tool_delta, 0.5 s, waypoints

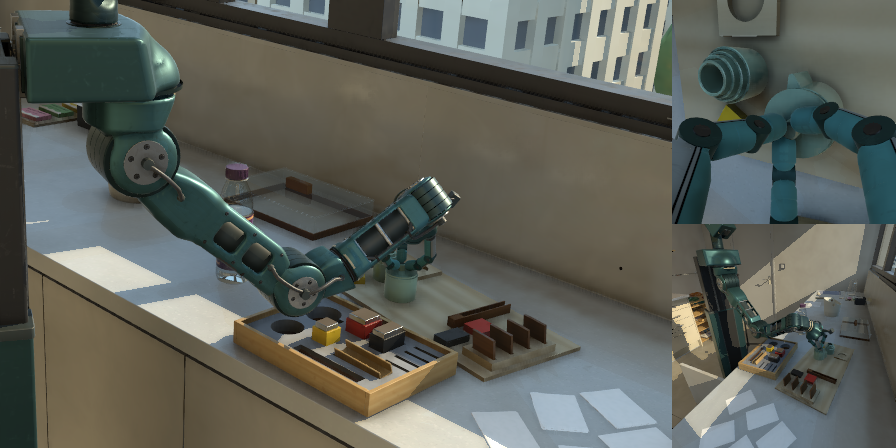R 170 714 1752, -4 89 45, 8 45 -89, 7, tips 0 -7 148, 13 7 150, -12 7 150. Base. Camera 1663, 2 35 94, 100 -7 0

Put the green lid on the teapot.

R500499498500500500504t500497500i503502500m497502500 B500500500
